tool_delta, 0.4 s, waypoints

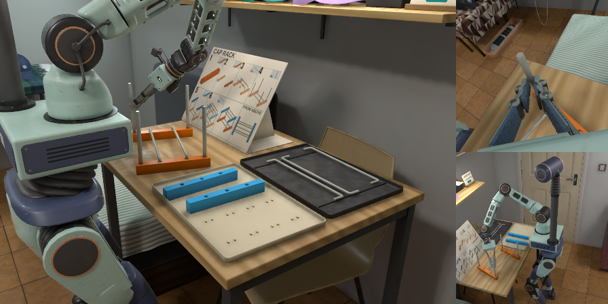R -303 364 1330, -72 65 24, 31 -1 95, 11. Base. Camera 498, 0 37 93, 100 0 0

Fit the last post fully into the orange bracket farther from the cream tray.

R500500500500500500513 B501500500
